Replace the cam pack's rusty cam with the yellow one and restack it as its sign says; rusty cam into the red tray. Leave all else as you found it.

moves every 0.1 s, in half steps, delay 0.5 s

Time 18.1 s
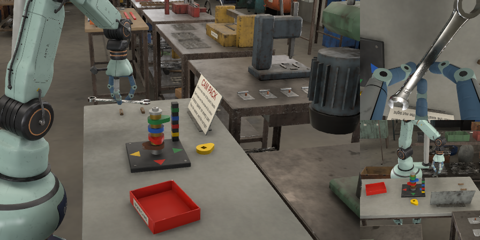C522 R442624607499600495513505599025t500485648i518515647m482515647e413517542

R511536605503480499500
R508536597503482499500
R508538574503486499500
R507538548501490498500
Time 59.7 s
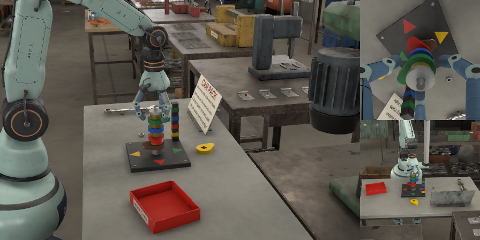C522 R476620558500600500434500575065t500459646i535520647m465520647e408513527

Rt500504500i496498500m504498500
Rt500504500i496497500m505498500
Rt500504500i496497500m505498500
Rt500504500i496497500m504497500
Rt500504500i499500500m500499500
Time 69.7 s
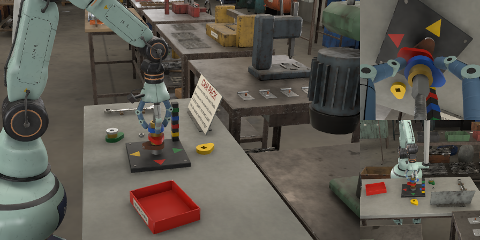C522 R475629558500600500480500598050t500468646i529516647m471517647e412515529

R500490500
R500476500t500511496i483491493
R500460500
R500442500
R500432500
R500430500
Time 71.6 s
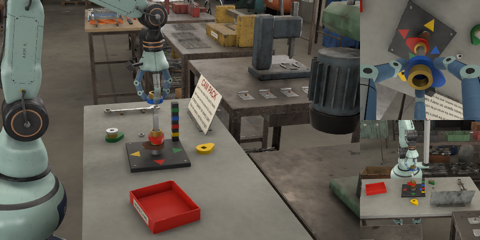C522 R475604558500600500480500598047t500470646i528515646m472516646e401512524

R473552422500526500500
R477572429498526499500
R478582434498524499500
R478586434500522500500
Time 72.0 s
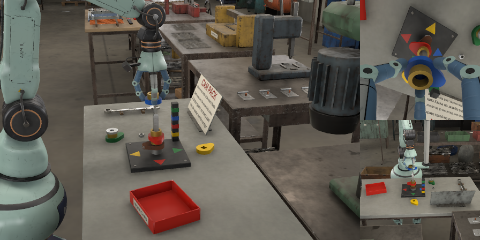C522 R474603552500600500487500599047t500470646i528515646m472516646e397511523

R478584434500522500500
R477584436498522499500
R478584439498520499500i483492494
R482580448498518499500
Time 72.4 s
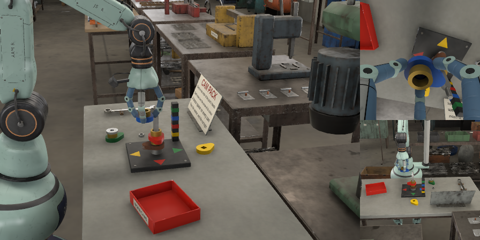C522 R468613536500600500507500600047t500470646i528515646m472516646e392511523

R487570462500512500500
R493558480500506500500
R500542493
R500526500
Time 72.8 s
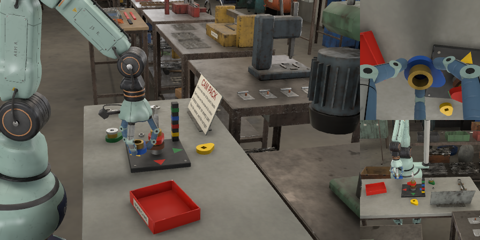C522 R463633521501600501523499597047t500470646i528515646m472516646e399512525

R499516502
R500508500
Rm518492493
hold
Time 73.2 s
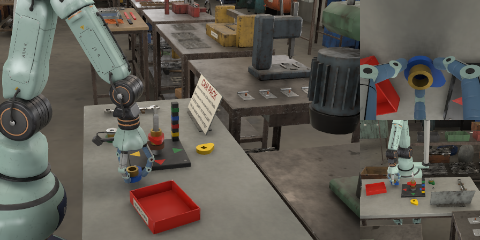C522 R460648513501600501533499595047t500470646i527516646m472516646e412514524

hold
R500500500t500506498i491496497m509496497
R499500502500498500500t500499500i499500500m500499500
Rt500498500i502501500m498501500
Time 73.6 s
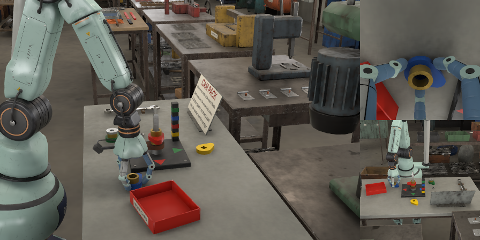C522 R460653513501600500533499595047t500470646i528516646m472516646e416516523

R500500500t500496500i504502500m497502500
Rt500492500i507504500m493504500
R500498500t500492500i507504500m494504500
R500490500i504503500
R500480500500502500500m499501500
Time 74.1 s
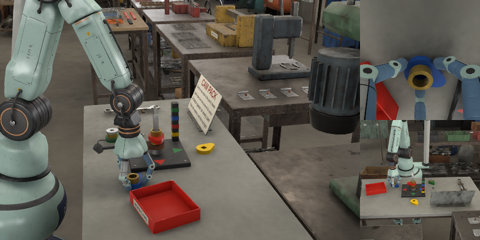C522 R460653513501600500532499595048t500469646i528516646m472516646e417516523

R498464499
R498454499
R500458500
R502472501
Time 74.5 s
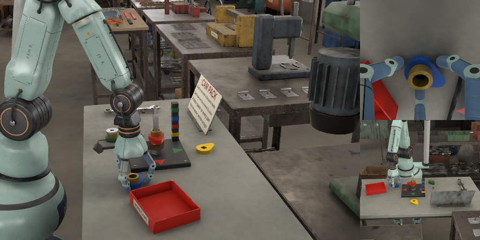C522 R460653513501600500532499595062t500461646i534519647m466520647e416516523

R502486501
R500496500
hold
hold
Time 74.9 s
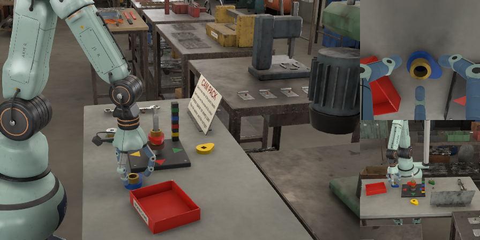C522 R460646513501600500533499594066t500459646i535521647m465521647e409514524

Rt500498502i502501501m498501501
Rt500488504i511506503m490506503
Rt500474504i523513503m477513503
Rt500467500i530517500m470517500
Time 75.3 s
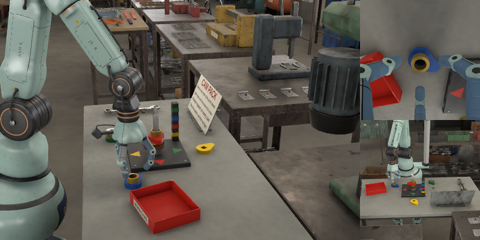C522 R460642513501600500533499595066t500459646i535521647m465521647e405513525

Rt500471497i526515497m474515497
hold
hold
hold
hold
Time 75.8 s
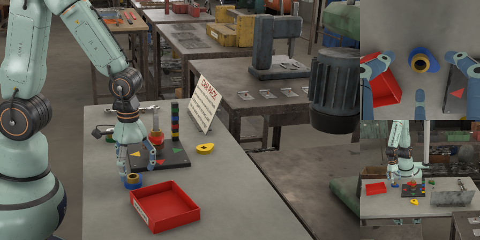C522 R460642513501600500533499595100t500441651i550529650m450529650e405513525

R503490506500494500500t500512500i490494500m510494500
R506478513503486499500
R511460525508474498500t500510499i491494499m509495499
R516444537511462497500t500506499i492495499m509495499
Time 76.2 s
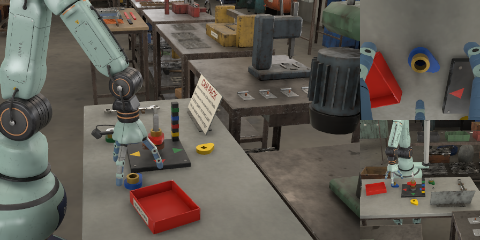C522 R460642513501600500533499595142t500419647i570541647m430541647e405513525

R521428547514450499500t500505500i491495500m509495500
R525418553516442500500t500505500i489494500m510494500
R526416554517440503500t500506500i489494500m511494500
R527414557518440506500t500507500i490494500m510494500
